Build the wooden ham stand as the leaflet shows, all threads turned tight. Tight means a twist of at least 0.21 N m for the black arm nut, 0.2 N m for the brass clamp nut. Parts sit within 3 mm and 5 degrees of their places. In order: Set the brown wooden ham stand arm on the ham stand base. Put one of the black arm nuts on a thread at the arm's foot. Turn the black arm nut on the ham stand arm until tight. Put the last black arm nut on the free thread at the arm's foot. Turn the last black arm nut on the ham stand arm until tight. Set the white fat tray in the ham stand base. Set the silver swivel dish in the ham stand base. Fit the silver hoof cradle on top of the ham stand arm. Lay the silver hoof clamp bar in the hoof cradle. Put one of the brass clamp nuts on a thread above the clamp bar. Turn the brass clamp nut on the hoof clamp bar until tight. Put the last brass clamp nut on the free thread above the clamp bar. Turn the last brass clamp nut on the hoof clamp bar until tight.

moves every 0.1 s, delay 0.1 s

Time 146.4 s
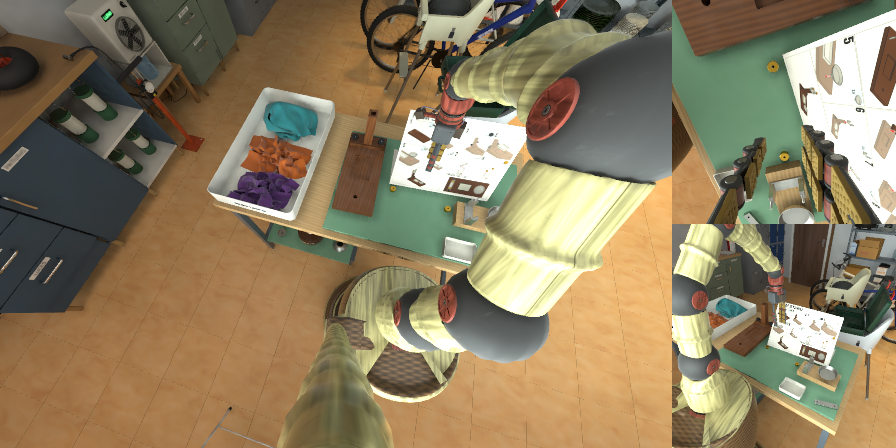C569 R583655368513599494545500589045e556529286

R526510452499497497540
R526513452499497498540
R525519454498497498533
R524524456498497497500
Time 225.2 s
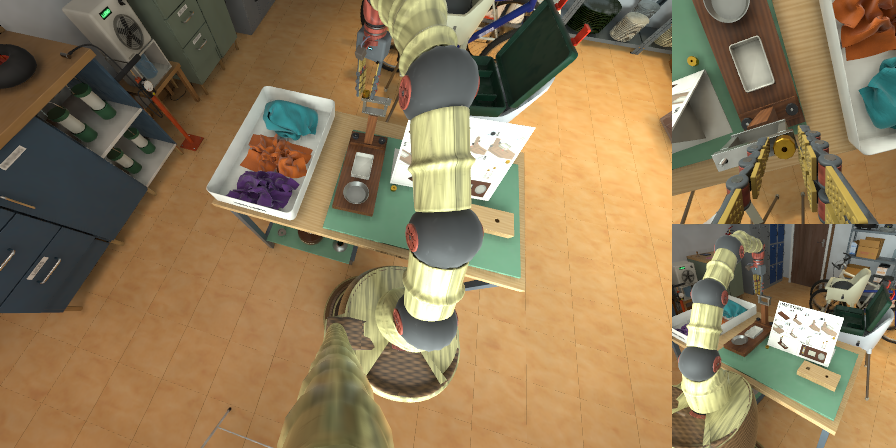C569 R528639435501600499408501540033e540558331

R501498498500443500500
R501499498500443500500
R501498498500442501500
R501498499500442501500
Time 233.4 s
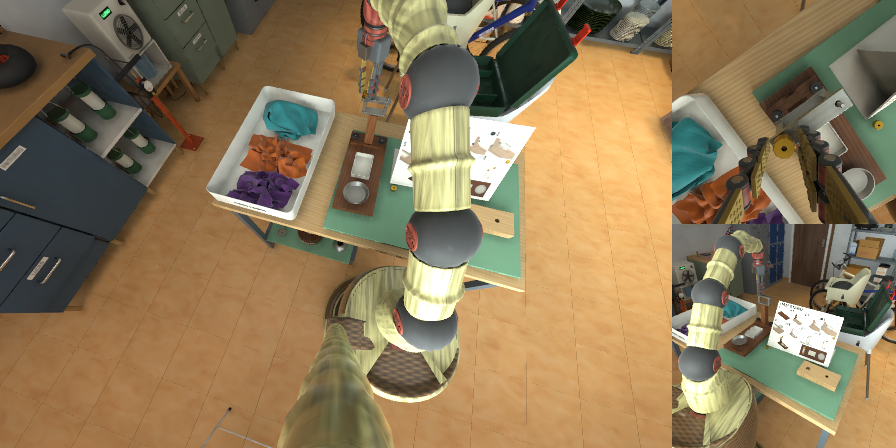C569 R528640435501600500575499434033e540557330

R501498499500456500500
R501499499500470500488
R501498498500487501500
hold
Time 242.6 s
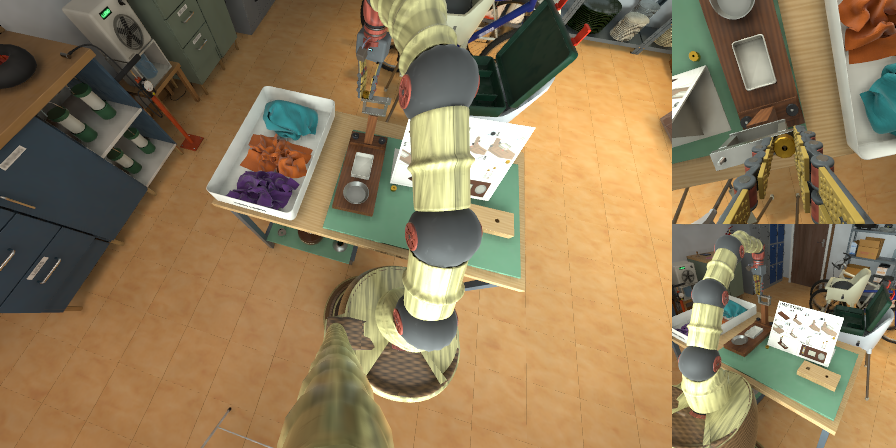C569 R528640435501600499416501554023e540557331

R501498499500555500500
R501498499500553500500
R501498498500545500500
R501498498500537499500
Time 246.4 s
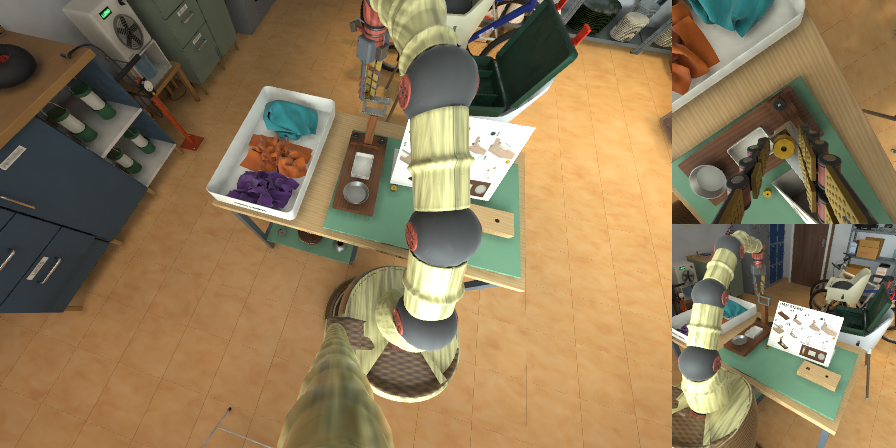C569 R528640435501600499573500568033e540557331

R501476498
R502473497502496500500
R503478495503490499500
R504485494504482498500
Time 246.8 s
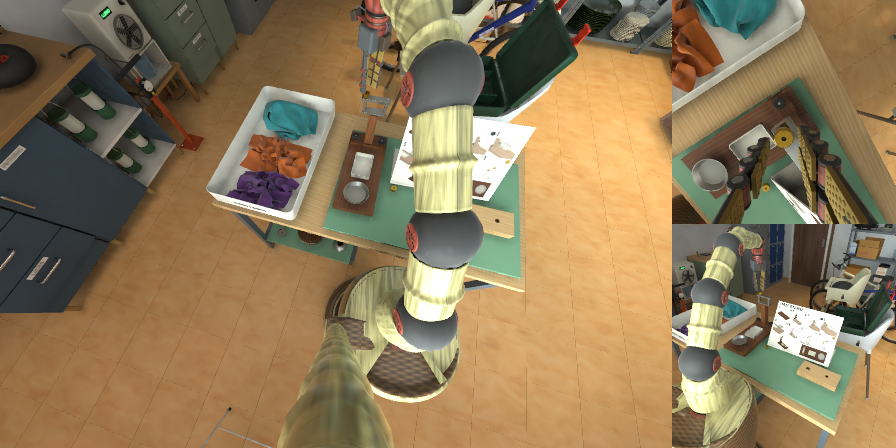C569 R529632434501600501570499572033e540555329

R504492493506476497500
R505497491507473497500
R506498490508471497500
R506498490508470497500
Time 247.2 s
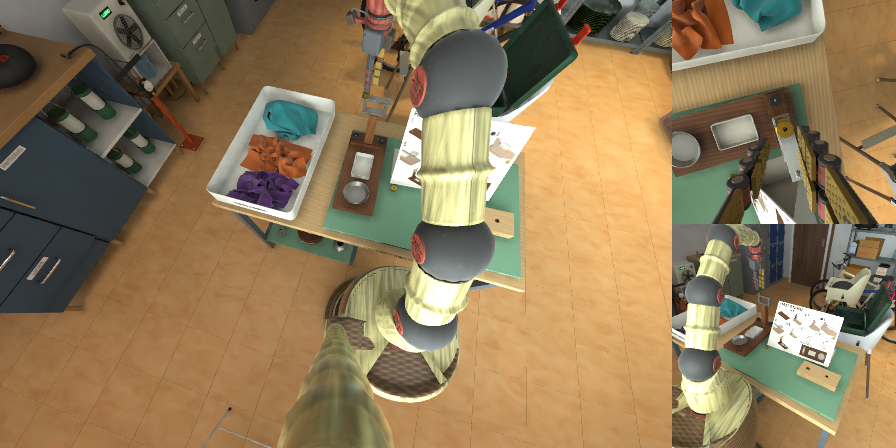C569 R530629432503599511539489591033e540548321

R506498489508471496500
R505498487509471495500
R505498484510471494500
R507500482508471494500
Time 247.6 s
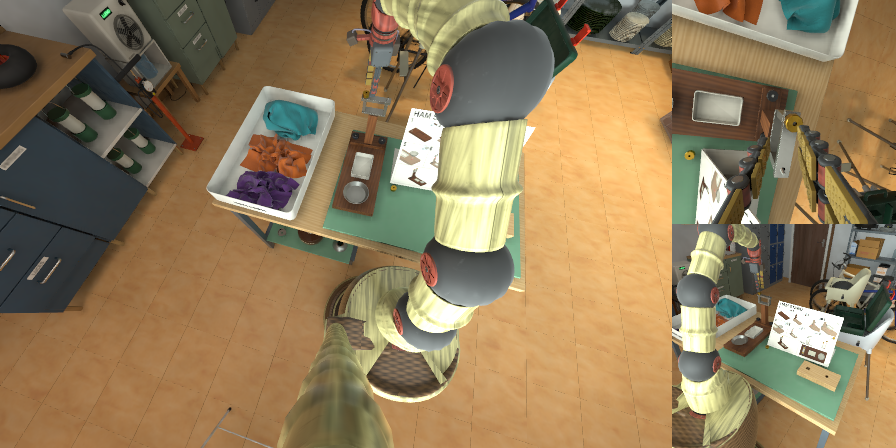C569 R532630427501597525495475597033e542540309

R510503480505471493500
R512508480503471492500
R513510480501470492500
R513512480499470492500
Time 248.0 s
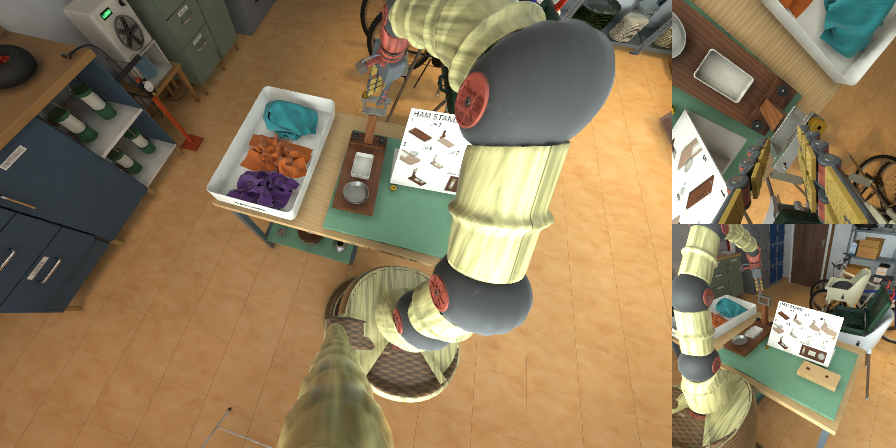C569 R536633420499595532451471582033e544534298

R514512480498470491500
R514513479498471491500
R514513480498471491500
R515516479497470491500
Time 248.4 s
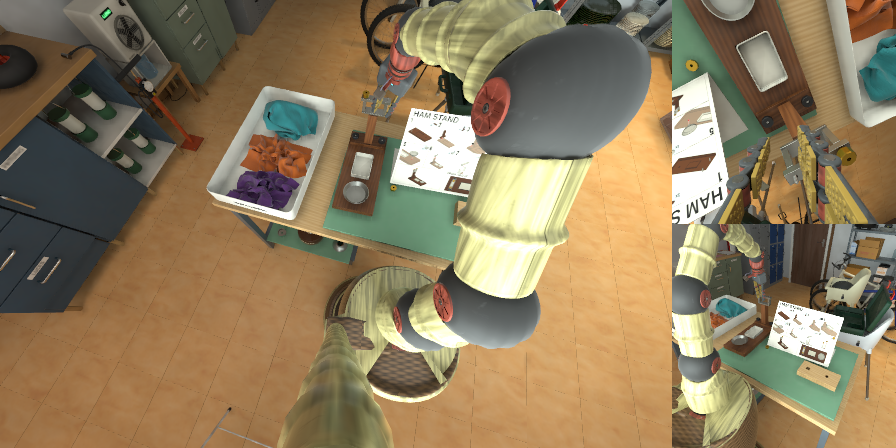C569 R541639411497596529417482553033e547532294

R516519478496470492500
R517524476496471492500
R519528473496472492500
R519534472495476493500
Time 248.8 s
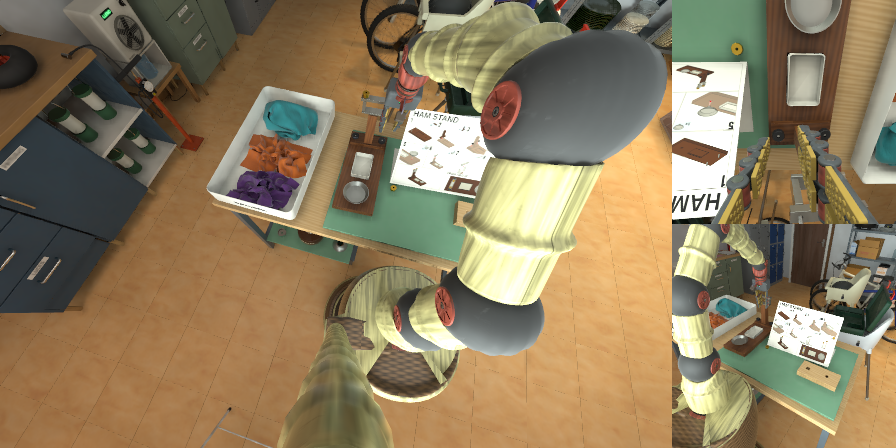C569 R548649401498597523401495512033e549532292

R518537472494481494509
R517542473494488496500
R515543475494494498500
R514544475494497499500
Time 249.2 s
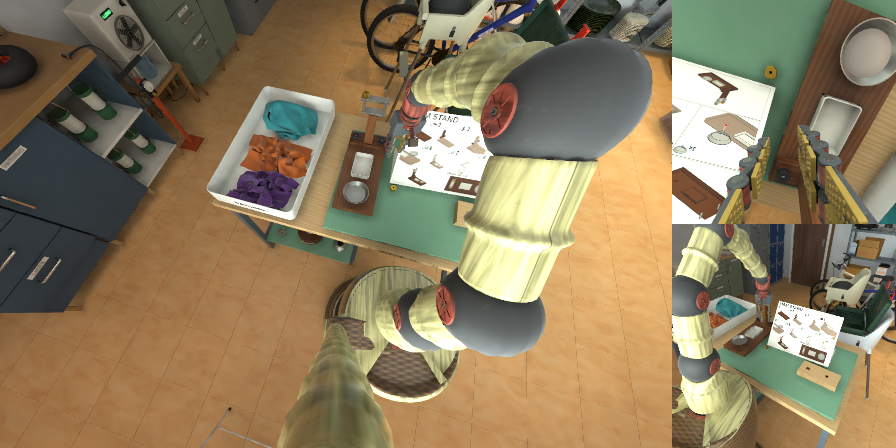C569 R555666390500599514401502487033e551535295

R514543476494499500500
R513544476494500500500
R513542477494501500500
R511535480495501500500
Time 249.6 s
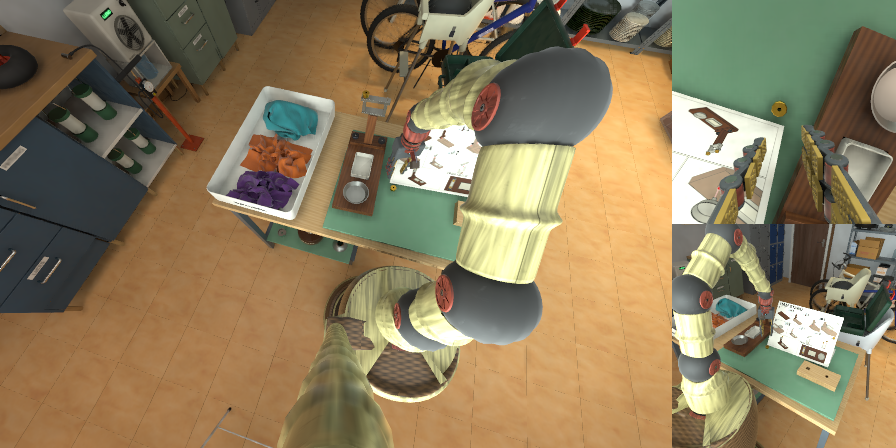C569 R560686380500600504401500485042e553541302

R508525485496500500500
R505513492
R502502497
hold
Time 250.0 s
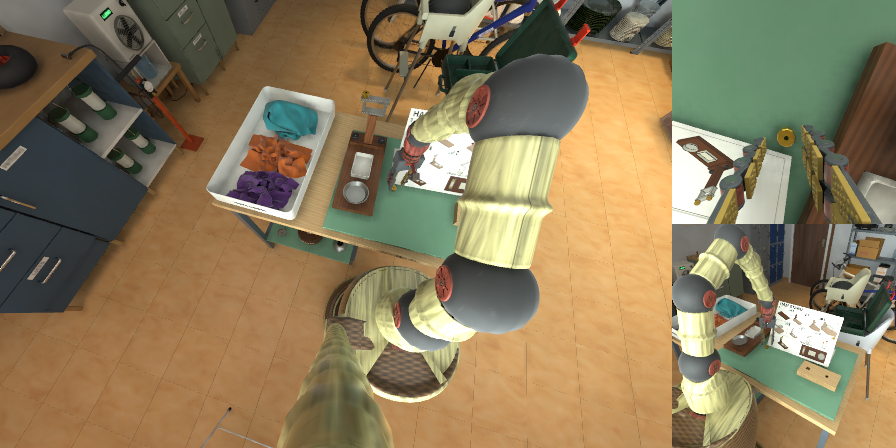C569 R563696375499600500401499486042e556546308

hold
hold
hold
R501499500
hold
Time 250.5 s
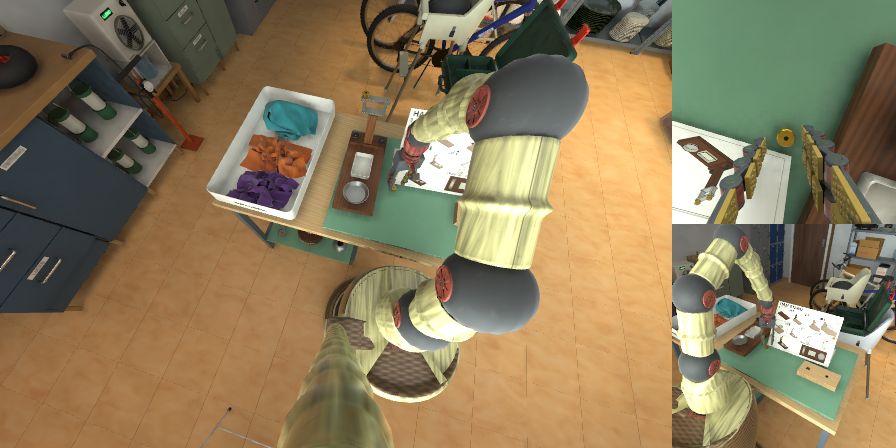C569 R563696375500600500401500486042e556546308

R500499500
hold
hold
hold
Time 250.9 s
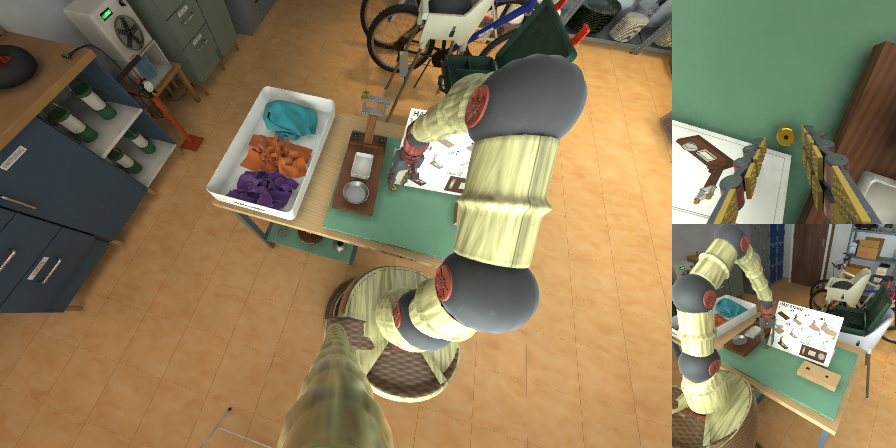C569 R563696375500600500401500486042e556546308

R500510498500500500493
R499521498
R499522498
R500514500
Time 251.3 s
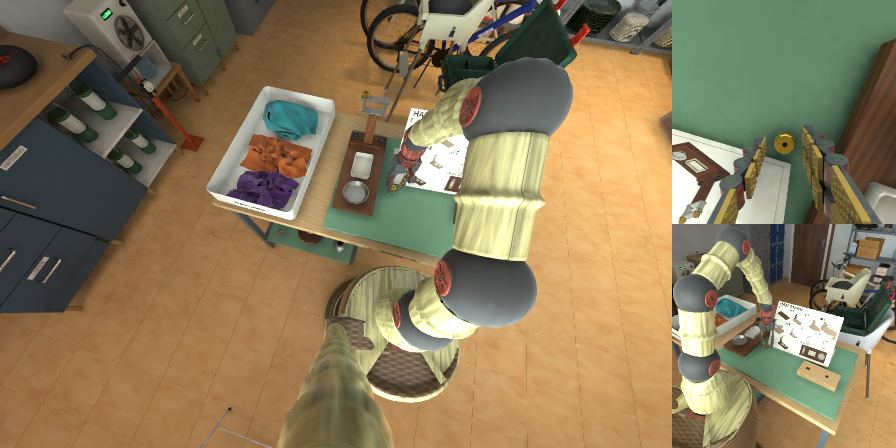C569 R563702375500600499401500486040e556549311

R500506499
hold
hold
R501498499501500500465
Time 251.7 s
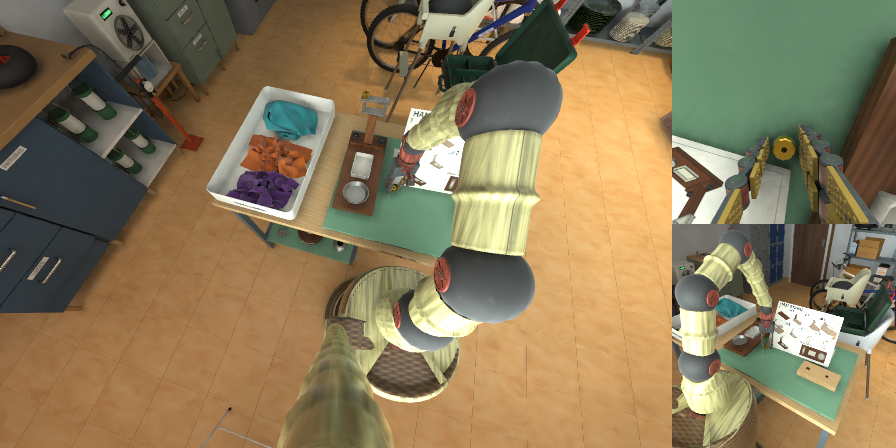C569 R562705375500600500401500486035e556551313

hold
R501499499500500500500
hold
hold
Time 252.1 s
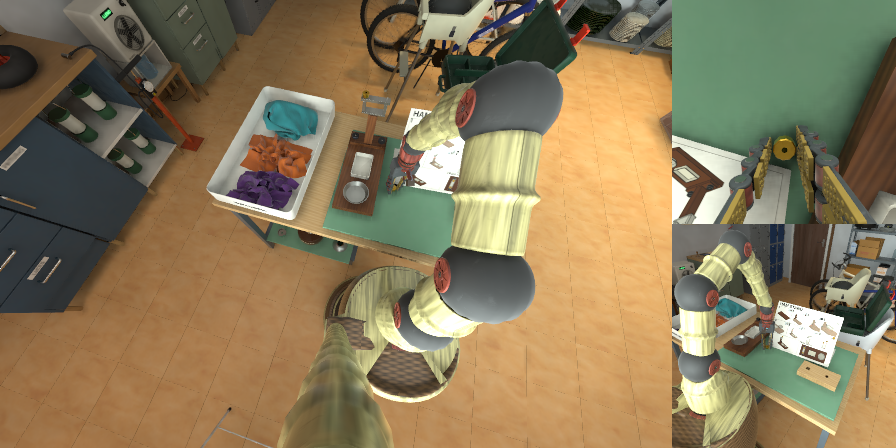C569 R562705375500600500401500486026e556551313

hold
hold
hold
hold
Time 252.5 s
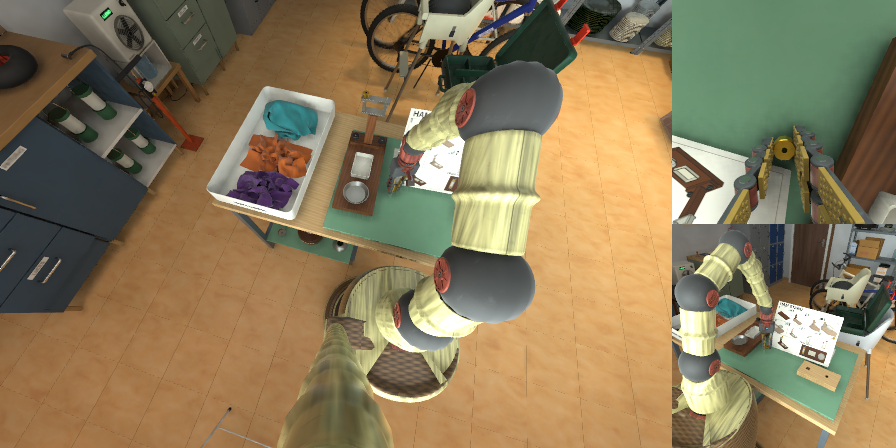C569 R562705375500600500401500486023e556551313

hold
R500485500
R499471501501498499500
R494464505503490499500
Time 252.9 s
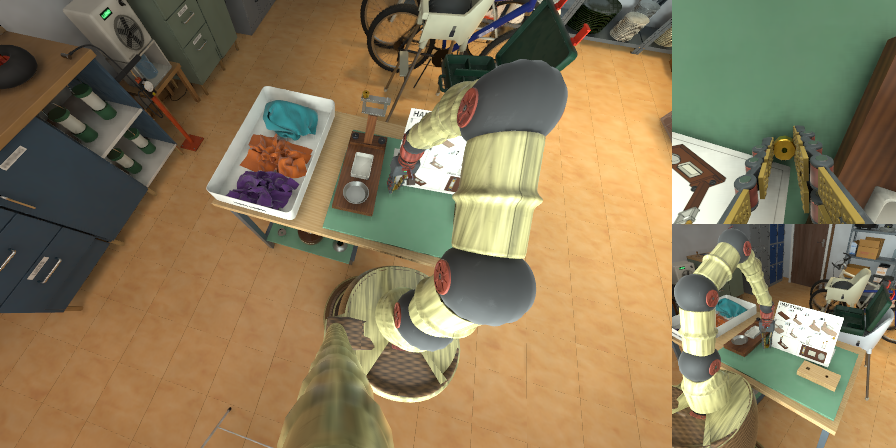C569 R562701375500600500401500485022e556550312

R488464510505482498500
R484462515507475497500
R482460518509471496500
R482461519509470496500
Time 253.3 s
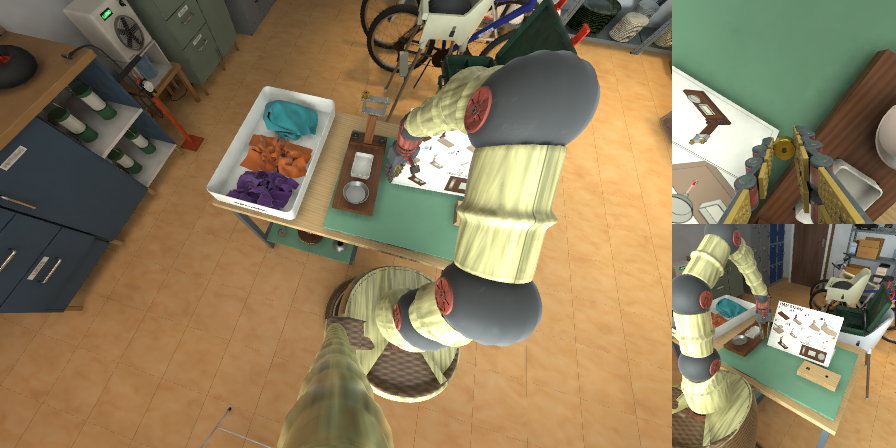C569 R557686381503599510410507457022e552542303

R485464519509470495500
R489470519508470494500
R492475518507470494500
R496478520507470493500
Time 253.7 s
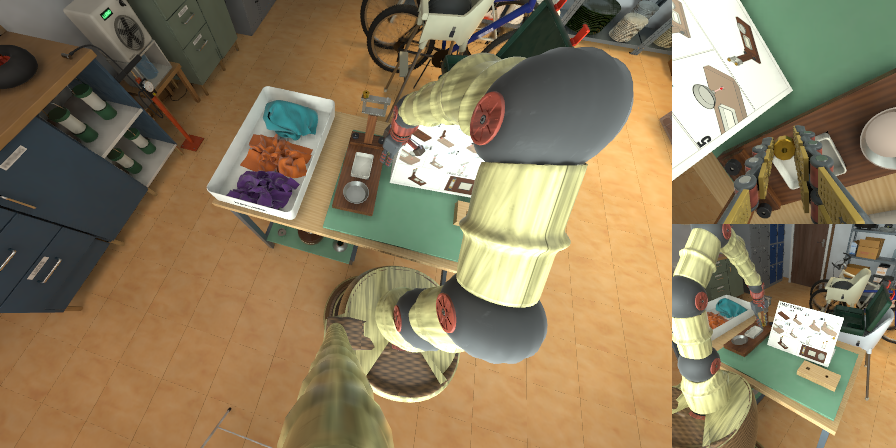C569 R551672390503597523439521423022e549536295

R499479521506470492500
R499472525504472492500
R499464530501474493500
R500457532499477494500
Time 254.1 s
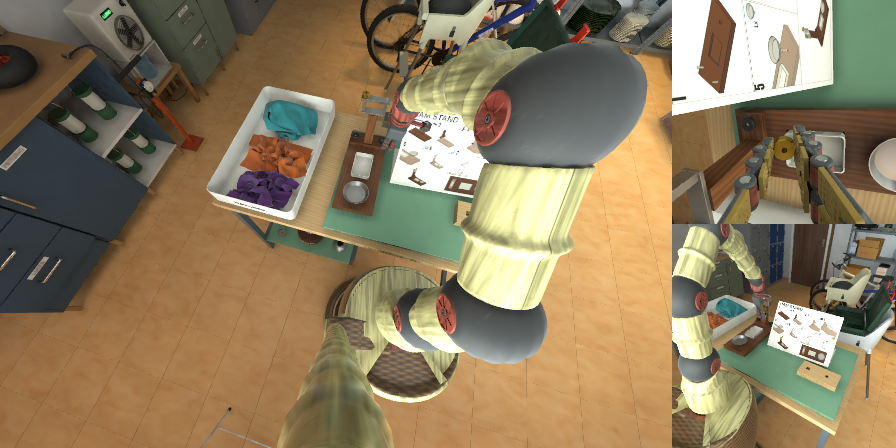C569 R549661400502595531480531407022e548535293

R500456532497480495500
R500455532495482496500
R499458531494481496500
R499464531492477496500
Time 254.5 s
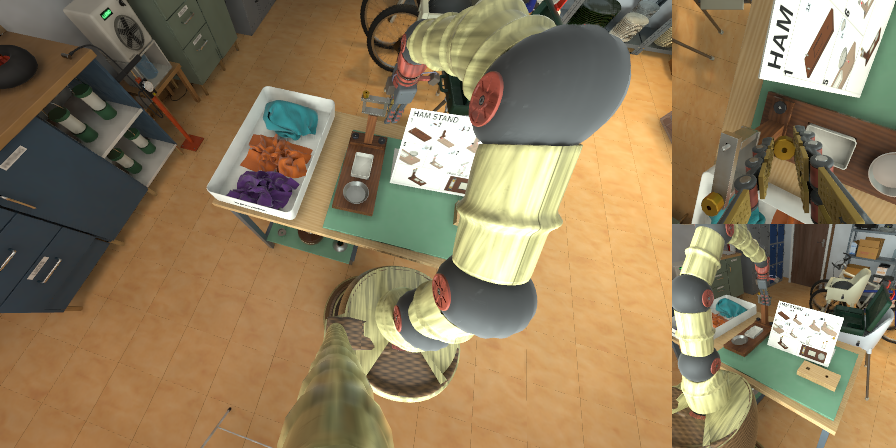C569 R549643415501597525512525404022e549535299

R498472530490474496500
R498485526489472496500
R498497520489472497500
R499503513491477498500
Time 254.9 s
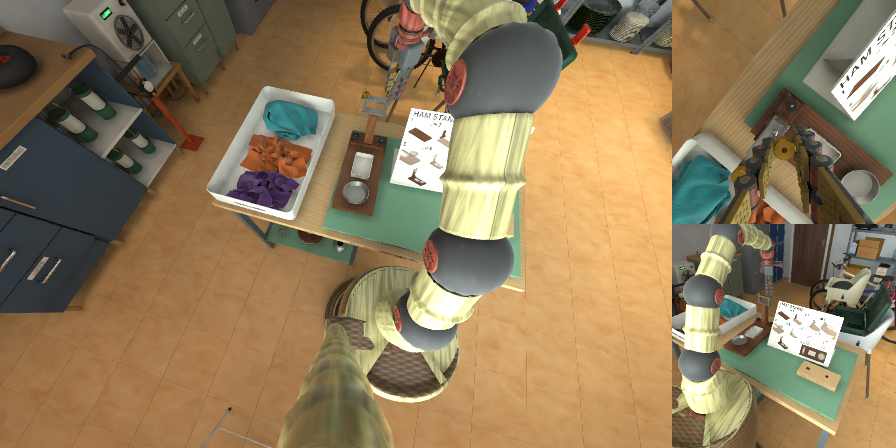C569 R548633427500600509550508414022e548543315

R500503507493484499500
R501501501496491499500
hold
R501499498
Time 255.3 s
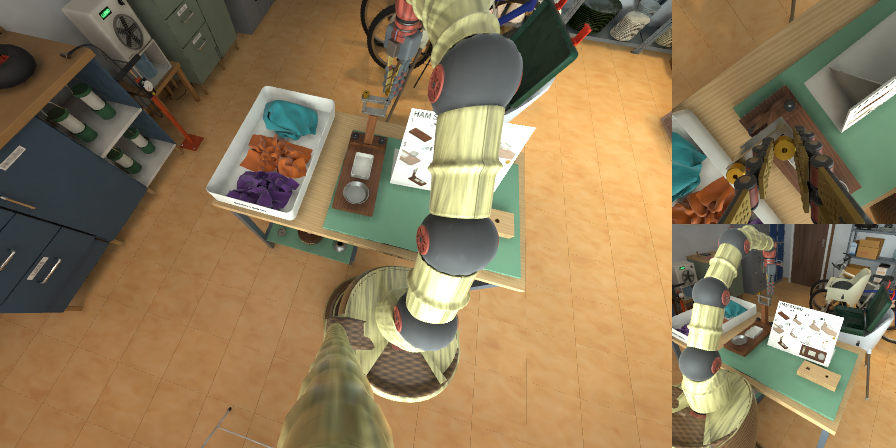C569 R548635430501600499567499426022e548551325

hold
hold
hold
R501499499
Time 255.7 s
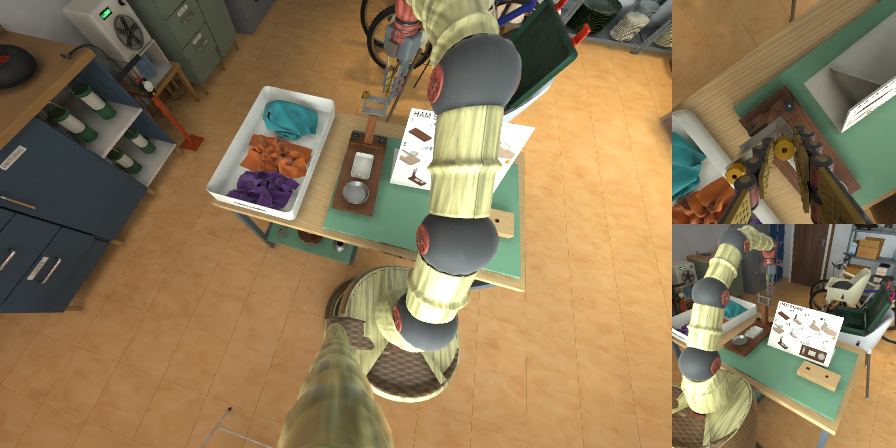C569 R548635430501600500567499425022e548551326

R502500499501500501500
R502502498
R502503498
R501504499
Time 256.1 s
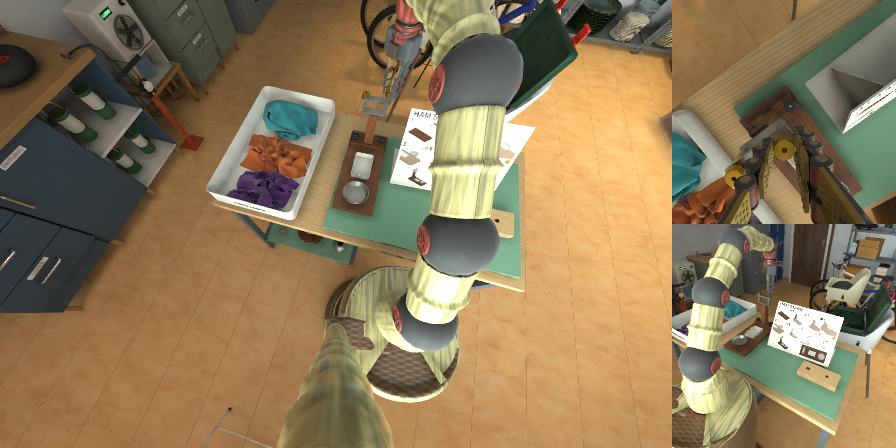C569 R548636430500600500567500425022e548551325

R501504499
R501504499
R501503498
R501503498
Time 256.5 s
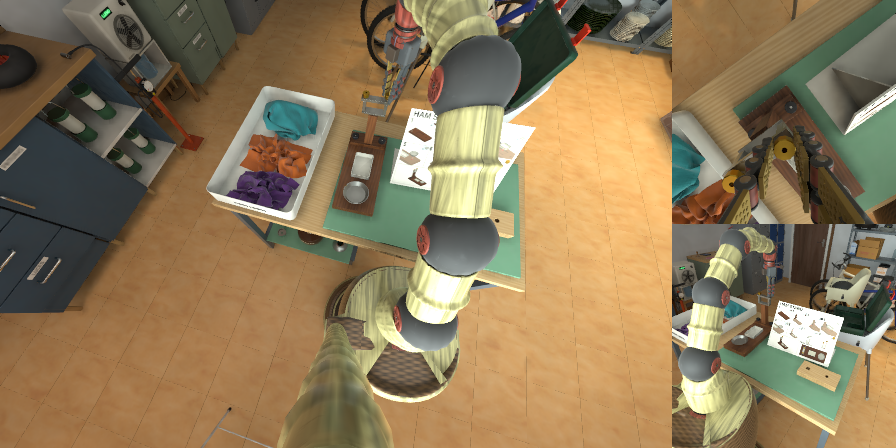C569 R548639430500600500567500425022e548552326

R501503498
R501504499
R501506499
R501507499
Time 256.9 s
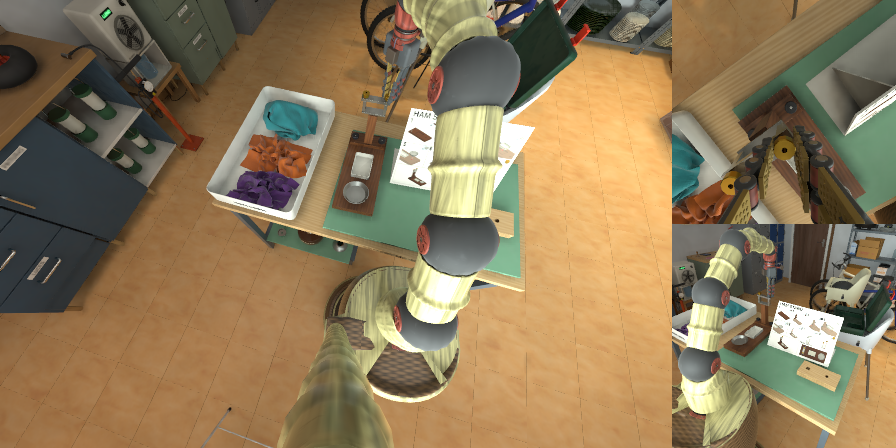C569 R548640431500600501567500425022e548552326

R501499499
hold
hold
hold
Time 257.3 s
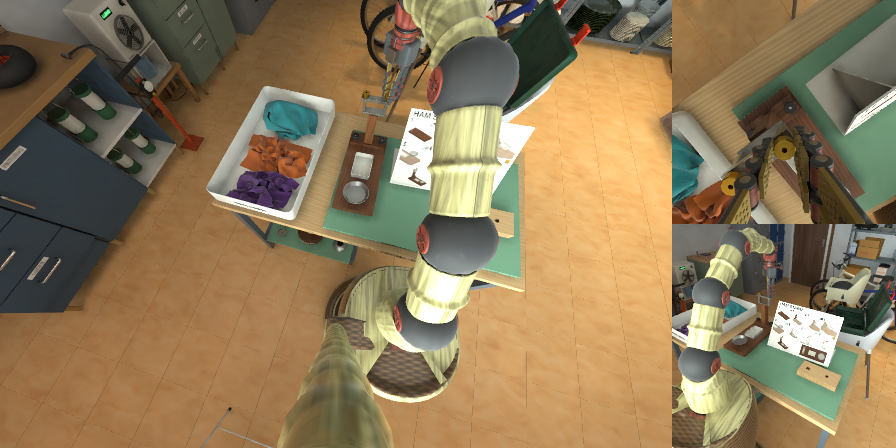C569 R548640431500600500567500426022e548552327

hold
hold
R500499498500515500508
R500499498500531500500
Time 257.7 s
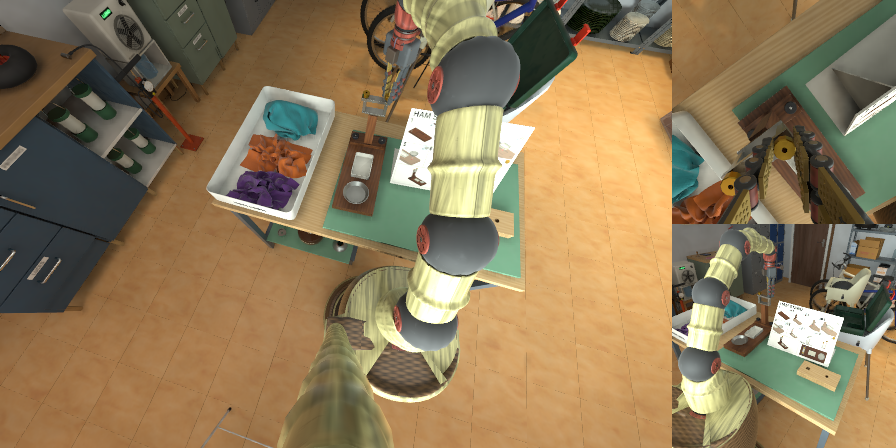C569 R548640431500600500565500424022e548552326

R501499498500543500500
R501499498500551501500
R501499499500555501500
R501499499500556500500
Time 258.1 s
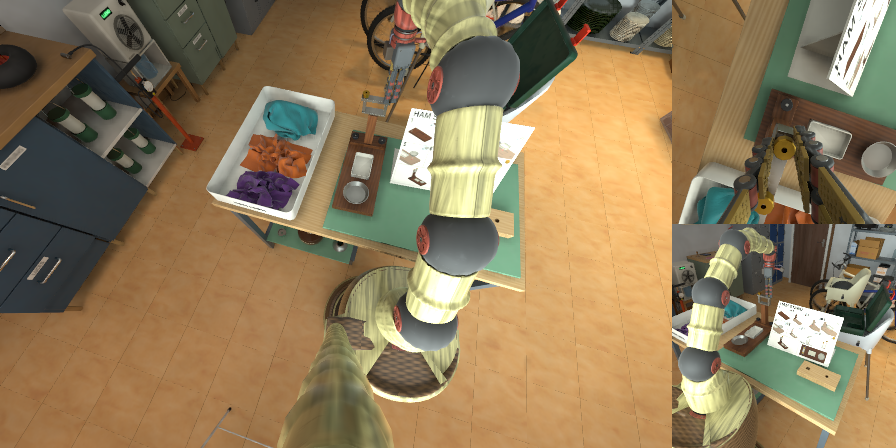C569 R548640430500600500502500400023e548552326

R501499499500556500500
R501499499500556500500
R501499498500556500500
R501499498501556500500
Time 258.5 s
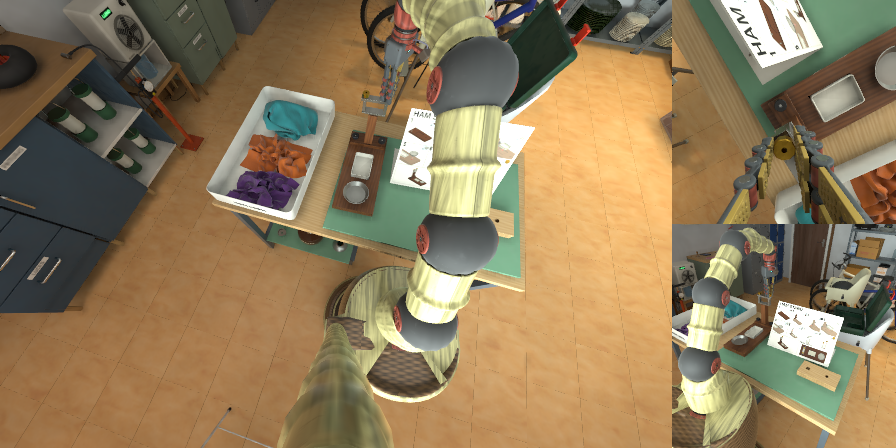C569 R548640431501600499427500432023e548552327

R501499499501557500500
R502499499500557500500
R502499499500556501500
R502499498500556500500
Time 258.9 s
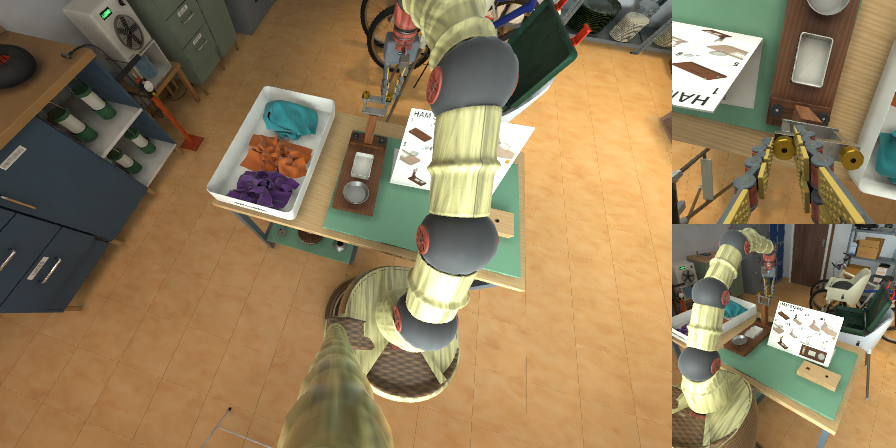C569 R548640431501600500401501511023e548552326

R501499498500556500500
R501499498500556500500
R501499498500556500500
R501499498500556500500
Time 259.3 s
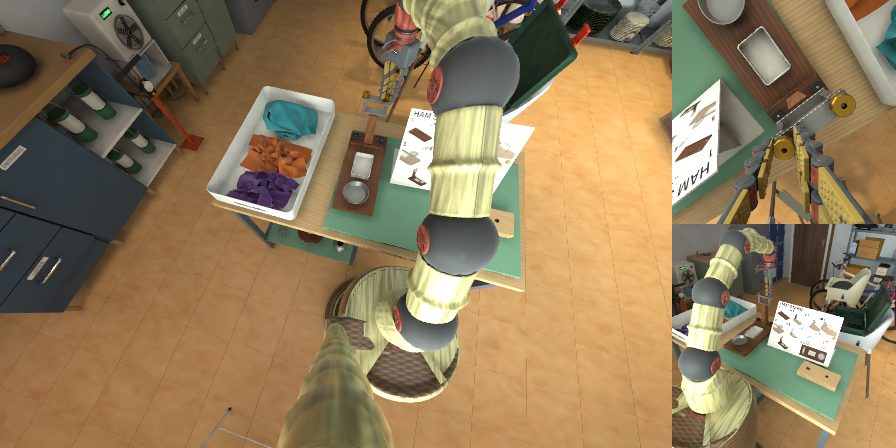C569 R548640430500600500442500581023e548552326

R501499499500556500500
R501498499500556500500
R500498499500556500500
R500498498501556500500
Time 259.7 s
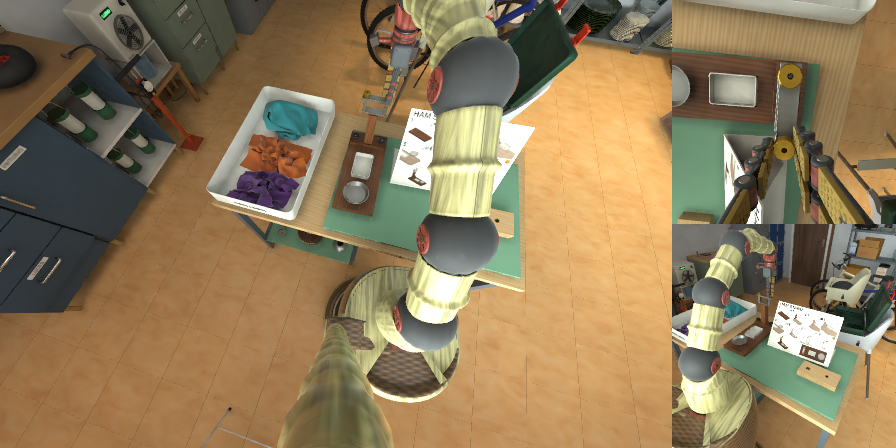C569 R548640430500600499522501597023e548552326

R501498498501556500500
R501499498500555500500
R501499499500548500500
R501499499500537500510
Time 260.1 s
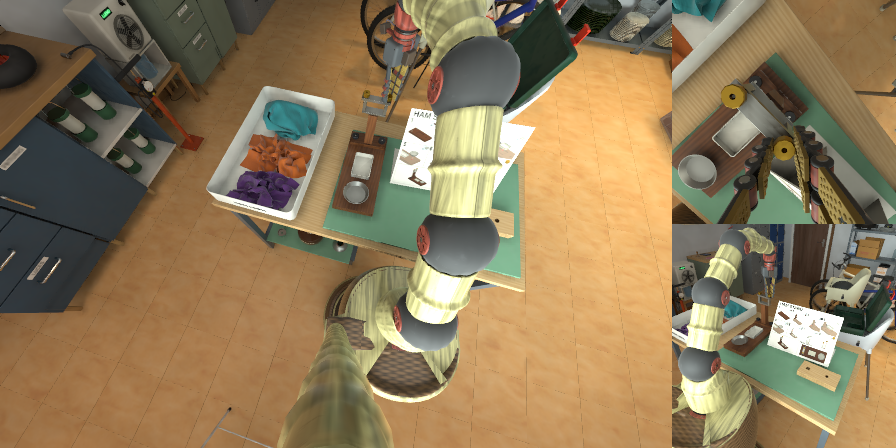C569 R548640430500600500587500550023e548552326

R501499499500521500500
R501499498500504500500
R501499498500486500500
R501499498500470500500
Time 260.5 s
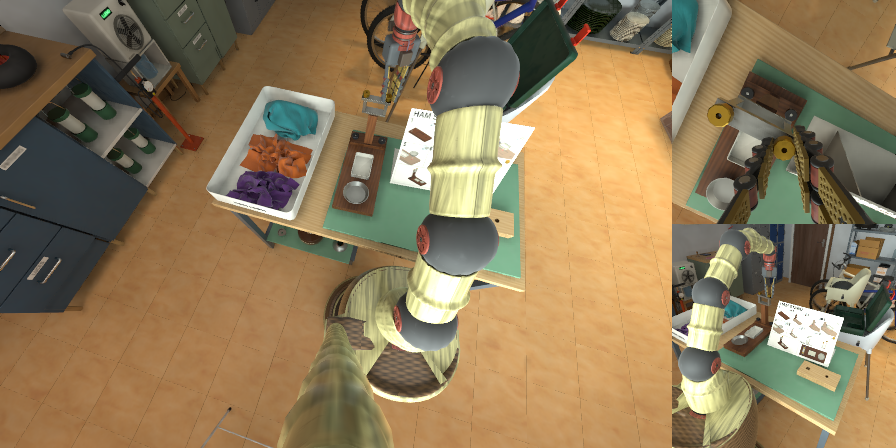C569 R548640430500600500595500530024e548552326

R501498499500456500500
R501497499501447500500
R501497498501443500500
R501497498500442500500
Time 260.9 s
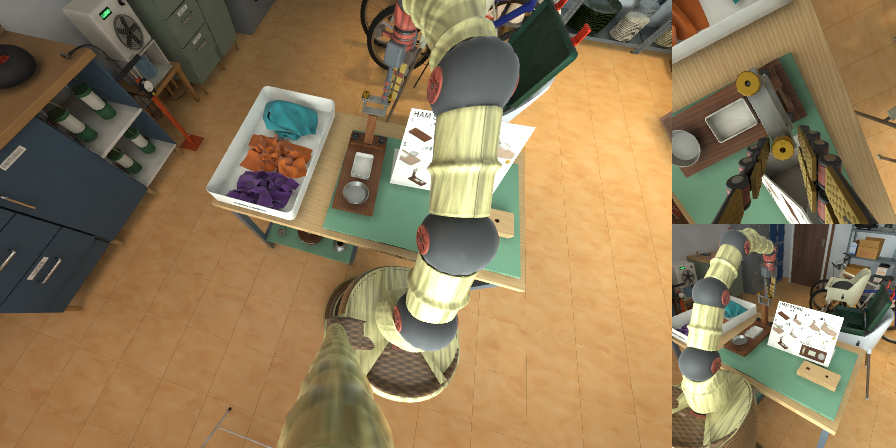C569 R548640430500600500555500584033e548552326

R501498499500442500500
R501499499500442500500
R501499498500443500500
R501498498500443500500
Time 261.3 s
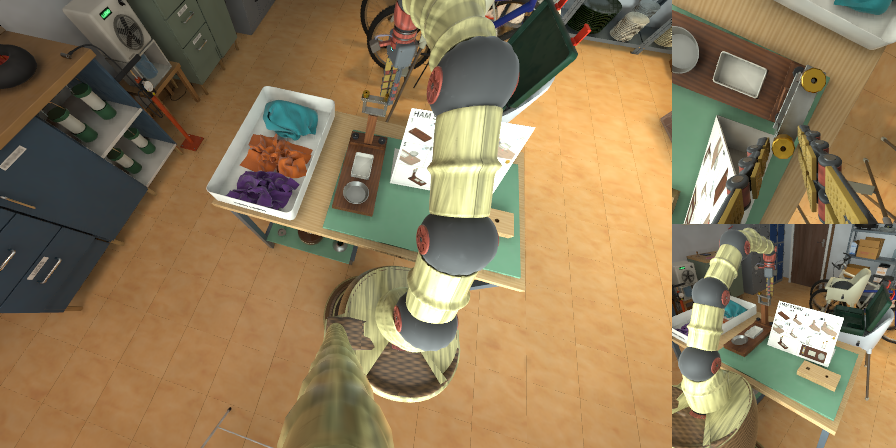C569 R548640430500600500471500596033e548552326

R501497499500442500500
R501497499500442500500
R501498498500443500500
R501498498500443500500
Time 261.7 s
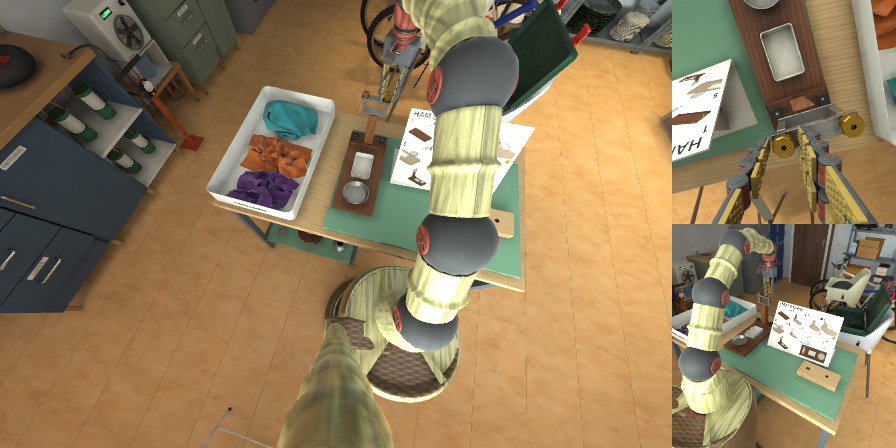C569 R548640430501600500408501540033e548552326

R501498499500442500500
R501498499500442500500
R501499498500442500500
R501498498500442500500
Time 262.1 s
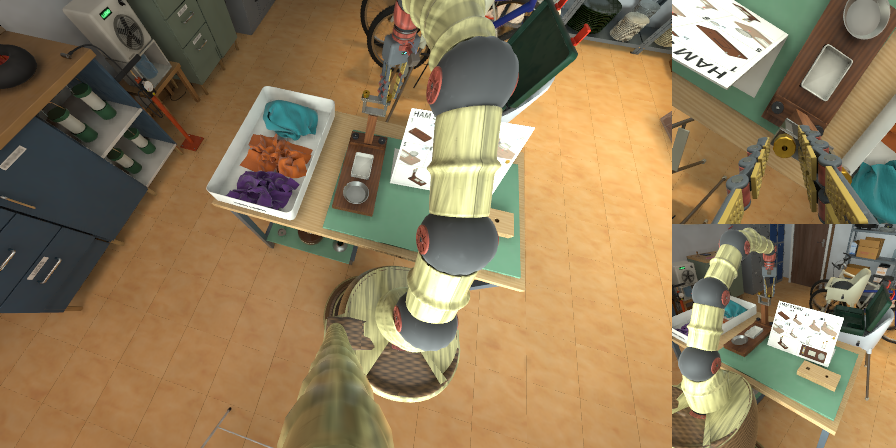C569 R548640430501600500411500455033e548552326

R501498498500443500500
R501498499500443500500
R501498499500442500500
R501498499500442500500
